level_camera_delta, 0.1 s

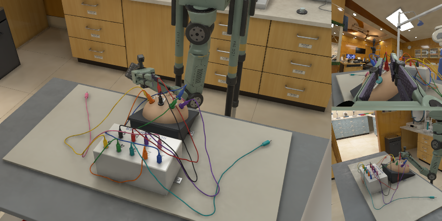R -57 747 1133, 37 -40 -84, -92 -4 -38, 18. Base. Camera 896, -1 62 79, 100 2 0

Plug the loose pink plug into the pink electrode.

R493474508518497505500
